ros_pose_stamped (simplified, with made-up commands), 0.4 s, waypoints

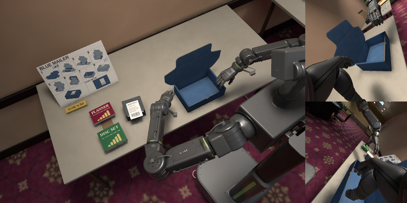R 371 -106 932, 1 9 -100, 15 99 9, 48, tips 13 9 105, 18 70 106, 3 70 105, -11 70 102, -23 72 92. L 460 216 927, 11 -14 -98, -59 79 -18, 81, tips 12 21 98, 18 -100 98, 3 -100 99, -11 -101 96, -23 -95 80. Base. Camera -88 579 2112, 45 -21 -87, -56 -83 -9
right_pose: {position: {x: 0.3713, y: -0.1057, z: 0.9318}, orientation: {x: 0.074, y: 0.996, z: 0.044, w: 0.002}}
right_gripper: {position: 0.0484}
right_thumb: {thumb_x: 0.0129, thumb_y: 0.0088, thumb_z: 0.1045}
right_index: {index_x: 0.0181, index_y: 0.0697, index_z: 0.1056}
right_middle: {middle_x: 0.0034, middle_y: 0.0700, middle_z: 0.1052}
right_ring: {ring_x: -0.0106, ring_y: 0.0702, ring_z: 0.1019}
right_little: {little_x: -0.0232, little_y: 0.0724, little_z: 0.0920}
left_pose: {position: {x: 0.4598, y: 0.2158, z: 0.9271}, orientation: {x: -0.315, y: 0.945, z: -0.084, w: 0.028}}
left_gripper: {position: 0.0806}
left_thumb: {thumb_x: 0.0124, thumb_y: 0.0215, thumb_z: 0.0976}
left_index: {index_x: 0.0178, index_y: -0.1002, index_z: 0.0976}
left_middle: {middle_x: 0.0035, middle_y: -0.1003, middle_z: 0.0992}
left_ring: {ring_x: -0.0108, ring_y: -0.1006, ring_z: 0.0959}
left_little: {little_x: -0.0228, little_y: -0.0950, little_z: 0.0804}
base: {forward: 0.0000, left: 0.0000, turn_left: 0.000}

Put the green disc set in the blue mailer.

right_pose: {position: {x: 0.3718, y: -0.1059, z: 0.9315}, orientation: {x: 0.074, y: 0.996, z: 0.045, w: 0.001}}
right_thumb: {thumb_x: 0.0129, thumb_y: 0.0089, thumb_z: 0.1045}
right_index: {index_x: 0.0174, index_y: 0.0698, index_z: 0.1060}
right_little: {little_x: -0.0231, little_y: 0.0724, little_z: 0.0920}
left_pose: {position: {x: 0.4604, y: 0.2151, z: 0.9263}, orientation: {x: -0.315, y: 0.945, z: -0.083, w: 0.028}}
left_thumb: {thumb_x: 0.0131, thumb_y: 0.0219, thumb_z: 0.0968}
left_index: {index_x: 0.0177, index_y: -0.1010, index_z: 0.0977}
left_middle: {middle_x: 0.0035, middle_y: -0.1004, middle_z: 0.0991}
left_ring: {ring_x: -0.0107, ring_y: -0.1007, ring_z: 0.0963}
left_little: {little_x: -0.0239, little_y: -0.0977, little_z: 0.0777}
base: {forward: 0.0103, left: 0.0940, turn_left: -0.026}
